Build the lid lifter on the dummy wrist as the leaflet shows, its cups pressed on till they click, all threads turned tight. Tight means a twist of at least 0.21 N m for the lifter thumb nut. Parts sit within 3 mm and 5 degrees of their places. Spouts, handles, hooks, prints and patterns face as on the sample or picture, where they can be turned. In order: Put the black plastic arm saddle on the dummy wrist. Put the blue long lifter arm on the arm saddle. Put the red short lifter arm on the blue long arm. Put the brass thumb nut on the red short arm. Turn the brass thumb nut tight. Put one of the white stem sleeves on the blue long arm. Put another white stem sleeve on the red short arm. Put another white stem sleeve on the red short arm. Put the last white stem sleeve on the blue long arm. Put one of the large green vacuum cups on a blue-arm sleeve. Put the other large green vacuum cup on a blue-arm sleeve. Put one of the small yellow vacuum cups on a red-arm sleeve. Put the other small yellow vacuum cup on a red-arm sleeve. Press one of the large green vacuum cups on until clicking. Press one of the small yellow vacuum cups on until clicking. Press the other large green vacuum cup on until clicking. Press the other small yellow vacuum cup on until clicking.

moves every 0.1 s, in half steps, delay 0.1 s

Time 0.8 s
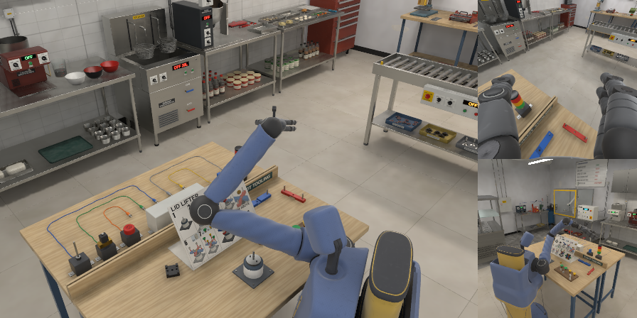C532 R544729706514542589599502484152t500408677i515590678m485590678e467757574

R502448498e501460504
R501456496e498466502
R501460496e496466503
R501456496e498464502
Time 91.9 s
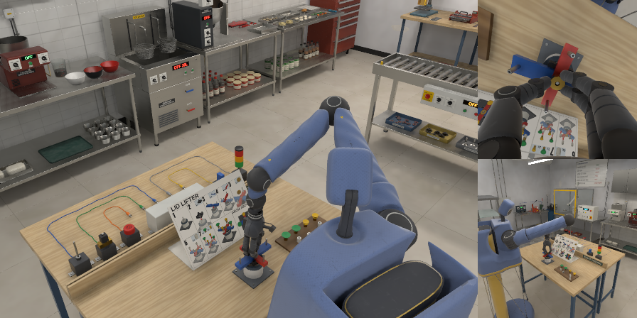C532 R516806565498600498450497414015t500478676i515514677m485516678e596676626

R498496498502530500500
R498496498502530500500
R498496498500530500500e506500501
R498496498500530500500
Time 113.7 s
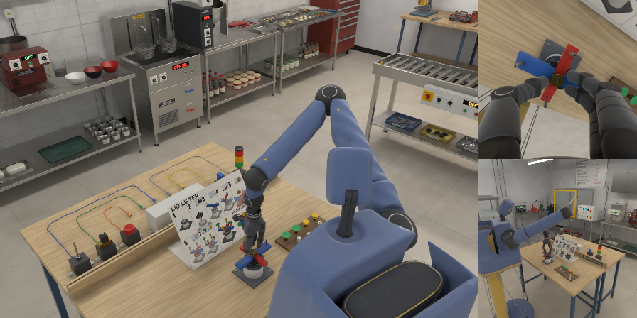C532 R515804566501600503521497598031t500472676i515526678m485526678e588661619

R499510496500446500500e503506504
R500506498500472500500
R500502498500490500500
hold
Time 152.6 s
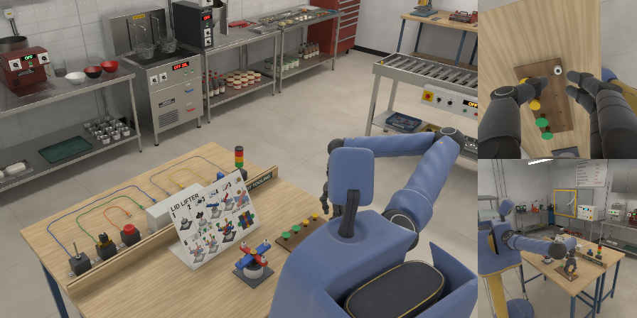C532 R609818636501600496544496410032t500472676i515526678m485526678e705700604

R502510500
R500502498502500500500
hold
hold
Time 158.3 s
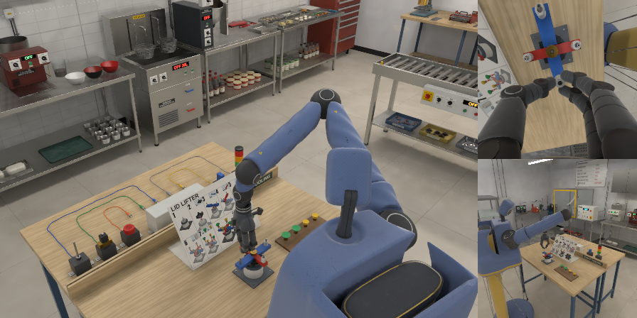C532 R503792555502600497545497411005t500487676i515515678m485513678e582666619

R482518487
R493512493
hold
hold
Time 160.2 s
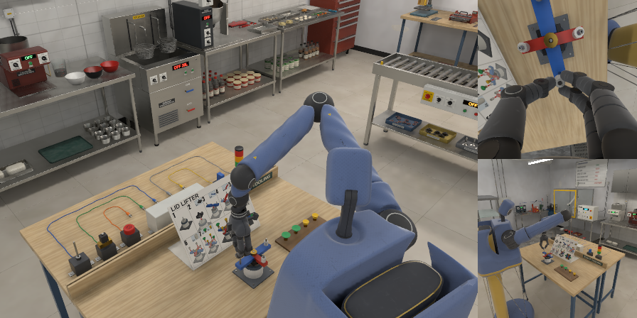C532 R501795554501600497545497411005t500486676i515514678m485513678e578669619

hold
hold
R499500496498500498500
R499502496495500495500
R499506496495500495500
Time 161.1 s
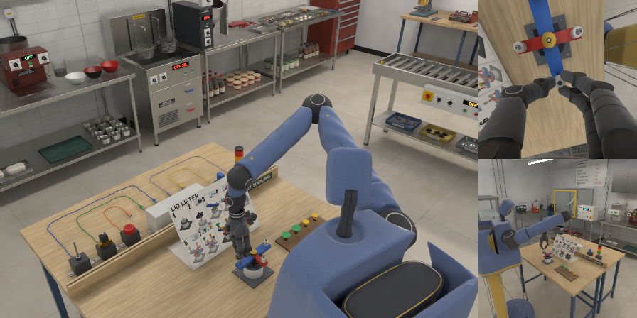C532 R501797553505600494545492411005t500486676i515514678m485513678e577671619

R499508496e501508504
R499510496e499510504
R500510498500500500500
R500508498
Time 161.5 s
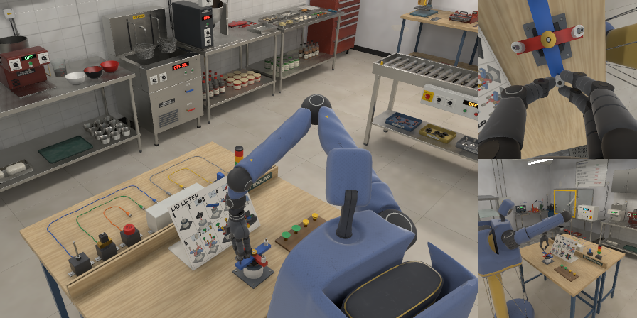C532 R501799553505600494545492411005t500486676i515514678m485513678e576672620

R499508496
R499508496
R499508496
R500510498
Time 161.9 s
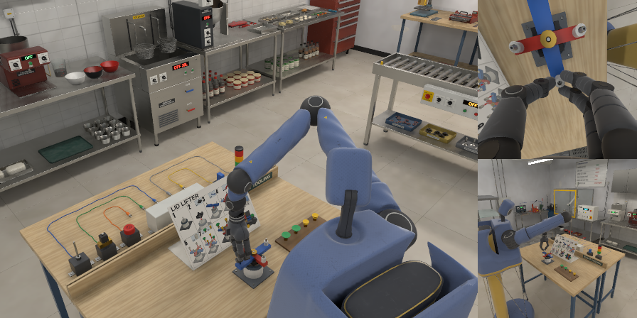C532 R501801553505600493545492411005t500486677i515514678m485513678e575674620

R500508498
R500508498
R499508496
R499508496
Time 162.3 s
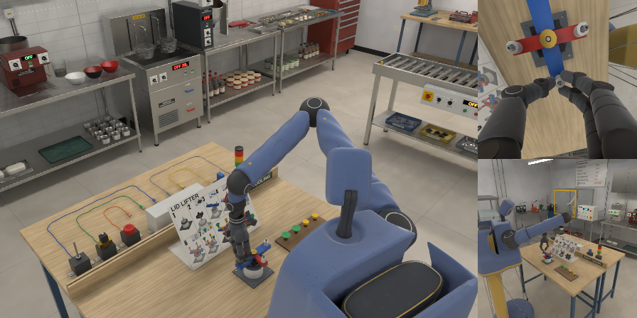C532 R501804553505600493545492411005t500486676i515514678m485513678e575675621

R500508498
R500506498
hold
hold
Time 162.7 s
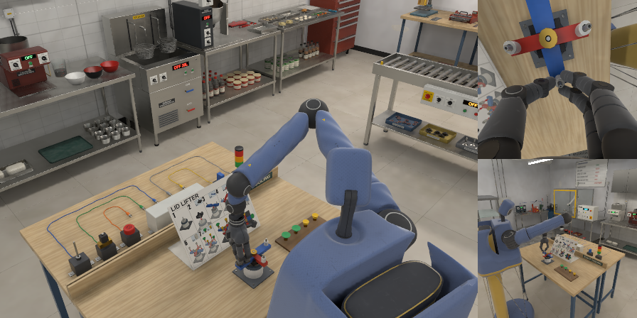C532 R501806553505600493545492411005t500486676i515514678m485513678e574676621

hold
Rt500504498i500496498m500497499
R499496496t500499500i500499500m500499500
Rt500498500i500502500m500502500
R500492498t500497500i500503500m500503500
R500480498t500497500i500504500m500504500
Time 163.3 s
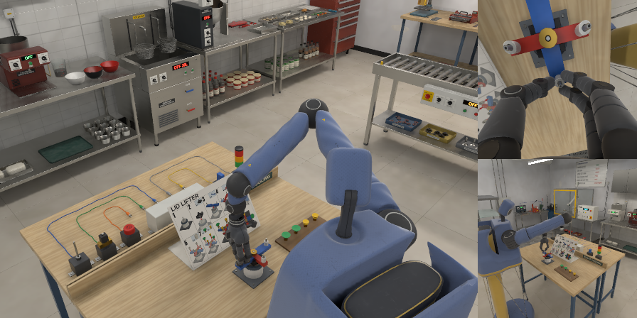C532 R501805553505600494545492411009t500484677i515516678m485515678e574676621

R502464500t500492500i500508500m500509500
R513454508502500502500t500484500i500516500m500517500e535470501
R526452520503498506500t500478500i500522500m500522500e557464503
R547464539505498507500i500516500
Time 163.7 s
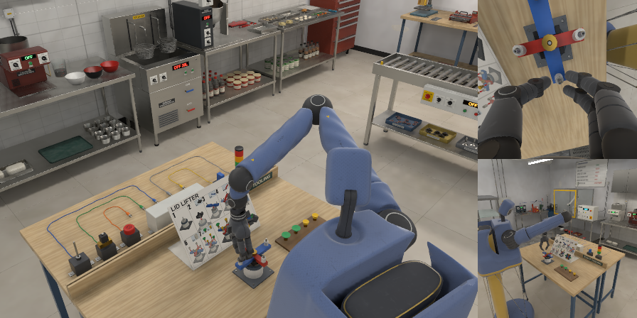C532 R504797556503600495546494411038t500469677i515530678m485529678e581670621

R566480556510496511500
R583500574512496512500i500503500
R590512581512496510500e636514525
R593522584511494506500e635520521
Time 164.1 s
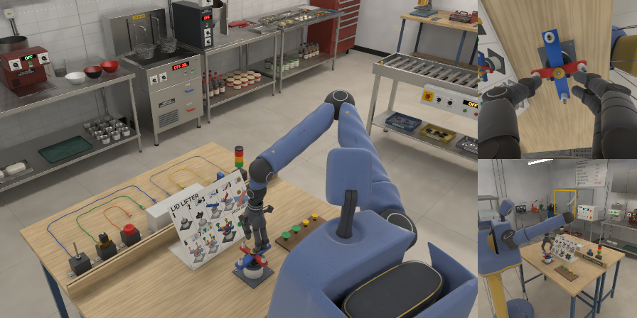C532 R520796571495600502548504413057t500459677i515539678m485539678e607670625

R590528583508494501500e628530516
R590534581508494497500e622540513
R586536583506494497500e623542507
R579536589501494496500e615540500
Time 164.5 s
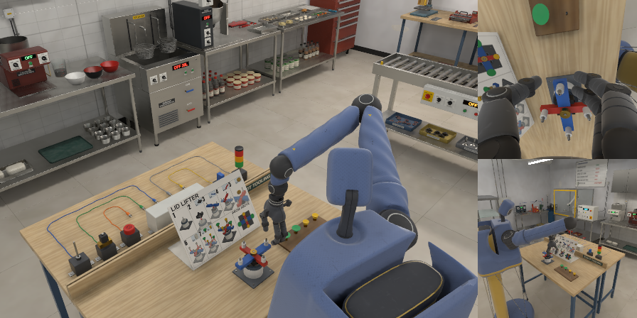C532 R539803589494600506553508415057t500459677i515539678m485539678e633676628

R569538592497496492500
R552538587494496491500
R537540577495498493500
R523542557495498495500
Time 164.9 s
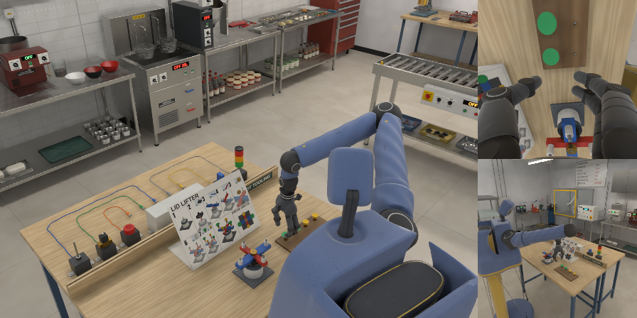C532 R551812608498600501555502417057t500459677i515539678m485539678e650685627

R516544538e515528504
R507536519
R503526506502500500500
R500514500
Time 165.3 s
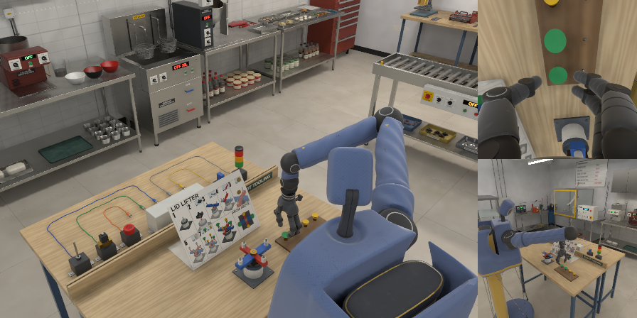C532 R554820613500600500556500417057t500459677i515539678m485539678e651690628

hold
hold
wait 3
R499506496t500504500i500496500m500496500
R500518498t500505500i500495500m500495500
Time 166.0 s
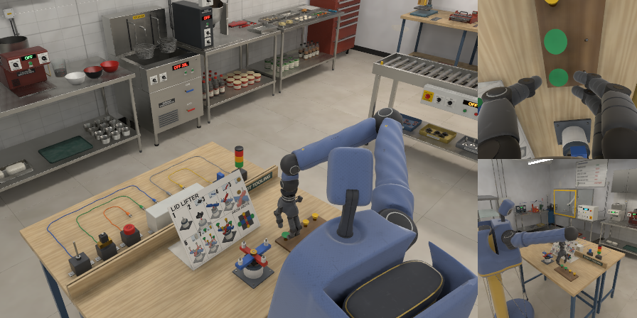C532 R554821614500600500556500417057t500459677i515539678m485539678e651690629

R500530498500498500500t500505500
R500534498t500505500i500495500m500495500
R499530496t500505500i500495500m500495500
R499522496t500506500i500495500m500495500
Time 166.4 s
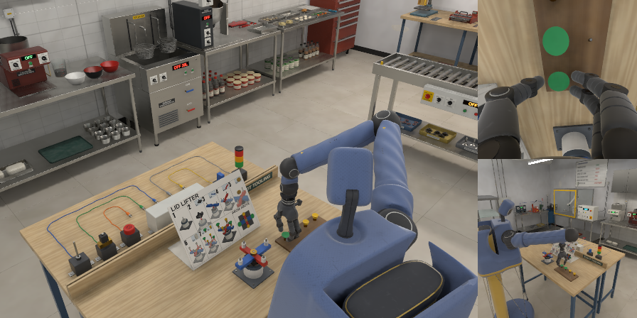C532 R554828614500600500557500418046t500465677i515533678m485534678e649695630

R499512496t500506500i500495500m500495500
R500504498t500506500i500495500m500495500
R500500498t500506500i500495500m500495500
Rt500505500i500495500m500495500e502500500
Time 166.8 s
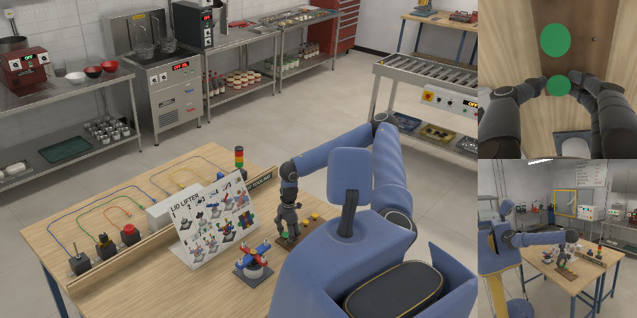C532 R554831614500600500557500418033t500472677i515528678m485528678e649696630

Rt500505500i500495500m500495500
Rt500505500i500495500m500495500
Rt500505500i500495500m500495500
Rt500505500i500495500m500495500
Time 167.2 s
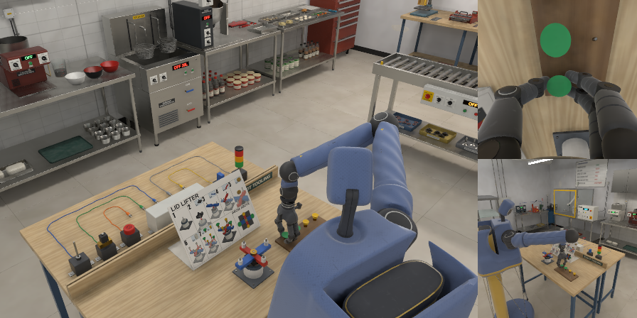C532 R554831614500600500557500418021t500479677i515522678m485522678e649696630

Rt500505500i500495500m500495500
Rt500505500i500495500m500495500
Rt500502500i500495500m500495500
Rt500499500i500495500m500501500
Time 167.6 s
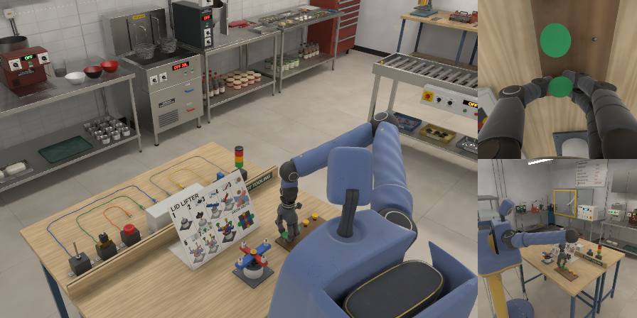C532 R554831614500600500557500418011t500484677i515517678m485517678e649696630

Rt500504498i500498499m500498499
Rt500510496i500496498m500495498
Rt500512495i500495497m500492497
Rt500505498i500498499m500496499
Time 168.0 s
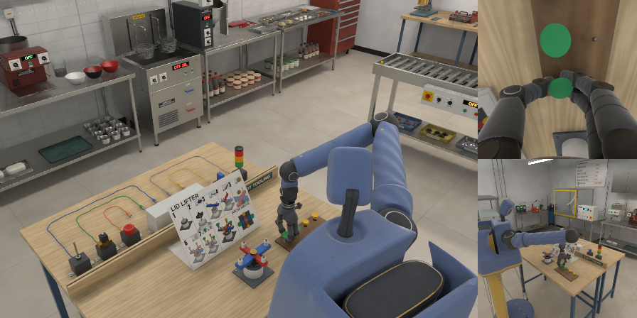C532 R554831614500600500557500418006t500486676i515514677m485516678e649696630

Rt500506498i500496499m500494498
Rt500507497i500495498m500493497
hold
Rt500508497m500492497
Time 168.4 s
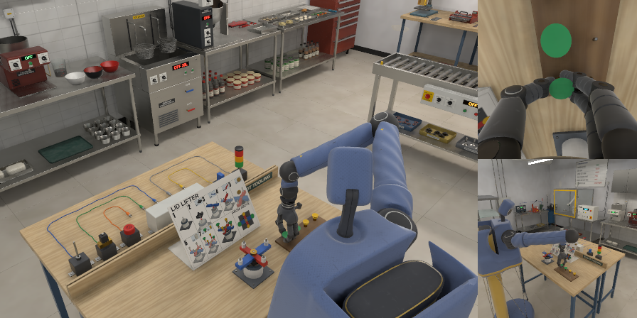C532 R554831614500600500557500418004t500487675i515513677m485515677e649696630

hold
Rt500509497m500492497
R499486496i500495498
R499470496m500491497
R496450490502500502500i500494498
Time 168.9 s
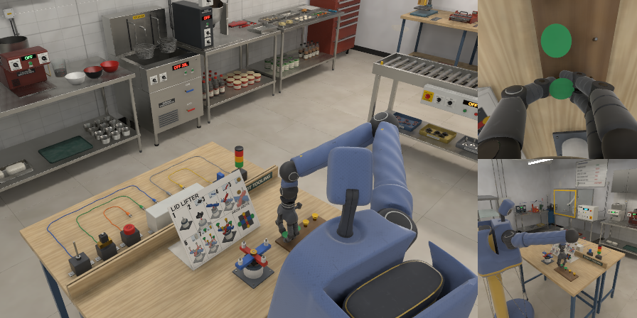C532 R554829614500600500557500418003t500488675i515513677m485515677e650694630

R491434481507500503500t500509496m500490496e513464490
R482424460511498506500e504456489
R472420440516498510500t500510496i500493498e490454489
R463420423513496508500m500489496e468450493
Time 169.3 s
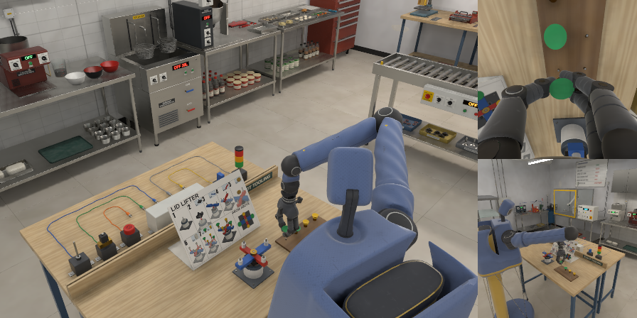C532 R551816608496600506557507418003t500488675i515513677m485515677e649685627

R456424416t500511496e453450497
R448432417498496500500t500511495i500493497m500488496e439450496
R444440426491496497500e432452493
R442448438489496494500
